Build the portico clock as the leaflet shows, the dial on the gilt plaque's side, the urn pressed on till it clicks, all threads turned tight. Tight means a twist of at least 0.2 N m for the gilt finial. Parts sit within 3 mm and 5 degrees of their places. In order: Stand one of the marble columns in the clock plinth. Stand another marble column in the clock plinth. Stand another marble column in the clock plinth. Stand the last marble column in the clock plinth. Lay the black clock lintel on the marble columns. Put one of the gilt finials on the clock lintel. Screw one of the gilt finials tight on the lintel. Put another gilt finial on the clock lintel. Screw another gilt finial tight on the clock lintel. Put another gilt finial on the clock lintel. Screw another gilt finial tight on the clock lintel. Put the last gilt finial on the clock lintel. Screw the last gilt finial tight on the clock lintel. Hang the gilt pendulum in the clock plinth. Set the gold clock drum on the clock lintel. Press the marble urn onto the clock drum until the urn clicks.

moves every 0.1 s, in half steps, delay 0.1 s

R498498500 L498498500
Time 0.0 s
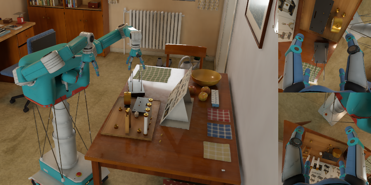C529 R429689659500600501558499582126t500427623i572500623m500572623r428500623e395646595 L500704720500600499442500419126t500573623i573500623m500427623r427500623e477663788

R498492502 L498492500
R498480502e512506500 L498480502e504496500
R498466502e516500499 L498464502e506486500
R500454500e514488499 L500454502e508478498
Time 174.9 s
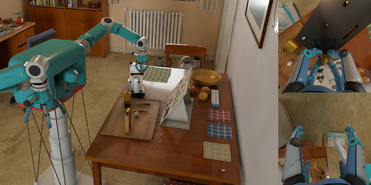C529 R412662494500600500455500589126t500427623i572500623m500572623r428500623e344636499 L512723742500600500514500599020t500518622i517500622m500485621r484500622e448647768

L498496500498608500500
L498496502498608500500
L498496502498608498500t500488494i485501492r515501493
L500496502498608500500i485501492r515501492
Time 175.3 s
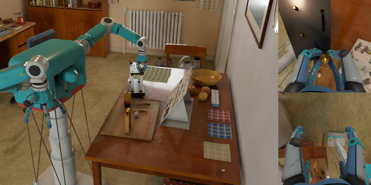C529 R412662494500600500455500589126t500427623i572500623m500572623r428500623e344636499 L512723742500600499581501559020t500518622i517500622m500485621r484500622e448647768

L500496502500608500500i485501492r515501492
L500496500500608498500i485502492r515502492
L500496500498608498500i485502492r515502492
L500496502498606500500i485502492r515502492
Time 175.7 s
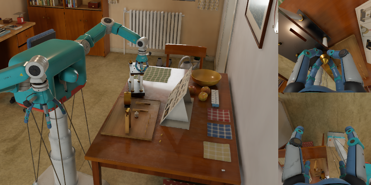C529 R411662494500600500455500589126t500427623i572500623m500572623r428500623e344636499 L512723742500600500599500483020t500518622i517500622m500484621r484500622e448647768

L500496502498606500500i485502492r515502492
L500498500498608500500i485502492r515502492
L500498500498608500500i485502492r515502492
L500496500500608498500i485502492m500515492r515502492
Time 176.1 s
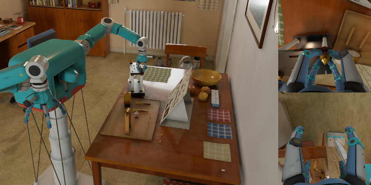C529 R411662494500600500455500589126t500427623i572500623m500572623r428500623e344636499 L512723743499600499557500418020t500518622i517500622m500484621r484500622e448648768

L500496500500608498500i485502492r515502492
L502496500498608500500i485502492r515502492
L502498500498608500500i485502492r515502492
L500498498498608500500i485502493r515502492
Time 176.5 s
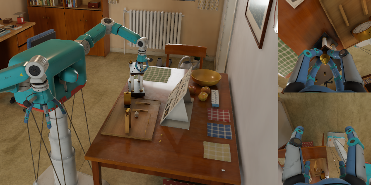C529 R411662494500600500455500589126t500427623i572500623m500572623r428500623e344636499 L513723743500600499481499402020t500518622i516500621m500484621r483500622e448648768

L500496498500608500500i486503493r515503492
L500496498500608500500i486503493r515503492
L500498498498608500500i486503493r515503492
L500498498498608500500t500490495i488502494m500512493r513502493
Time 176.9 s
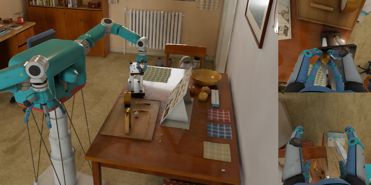C529 R412662494500600500455500589126t500427623i572500623m500572623r428500623e344636499 L513723742500600500417500445020t500518622i516500622m500484621r483500622e448649769

L500496498498608500500t500496498i495501498m500505498r506501498
L500498498498604500500t500501500i501500500m500499500r499500500
L498498500500572500500t500502500i502500500m500498500r498500500
L498498500500530500500t500503500i503500500m500497500r497500500
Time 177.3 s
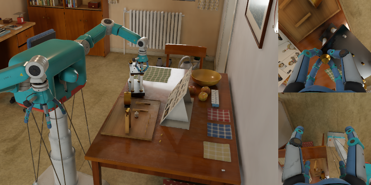C529 R411662494500600500455500589126t500427623i572500623m500572623r428500623e344636499 L513723742500600499401500511023t500520622i518500622m500483622r481500622e448650769

Lt500504500i504500500m500496500r496500500
Lt500504500i505500500m500494500r495500500
Lt500503500i505500501m500494501r495500500
L498496500500482500500t500502500i504500501m500495501
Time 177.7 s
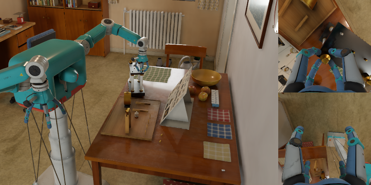C529 R412662494500600500455500589126t500427623i572500623m500572623r428500623e344636499 L513723742499600499401500514032t500524622i522500622m500478622r477500622e448650769

L498494500502438500500t500502501i503500501r497500501
L498492502502400500500m500498501
L500492502502386500500
L500494502502384500500
